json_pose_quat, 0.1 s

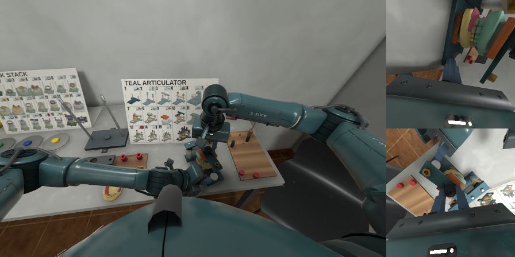R 396 -106 121, 0 0 -100, 32 95 0, 25. L 320 -94 29, 20 -72 -67, 18 -64 74, 0. Base. Head -8 46. Camera 109 -11 534, 69 -10 -72, -14 -99 0
{"right": {"position": [0.396, -0.106, 0.121], "rotation": [0.002, 0.164, 0.986, 0.000], "gripper": 0.025}, "left": {"position": [0.320, -0.094, 0.029], "rotation": [0.404, 0.905, 0.123, 0.055], "gripper": 0.000}, "base": [0.000, 0.000, 0.000], "head": [-0.138, 0.804]}

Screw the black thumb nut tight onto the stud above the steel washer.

{"right": {"position": [0.396, -0.106, 0.119], "rotation": [-0.001, 0.211, 0.978, 0.000], "gripper": 0.020}, "left": {"position": [0.320, -0.094, 0.027], "rotation": [0.402, 0.906, 0.123, 0.055]}}
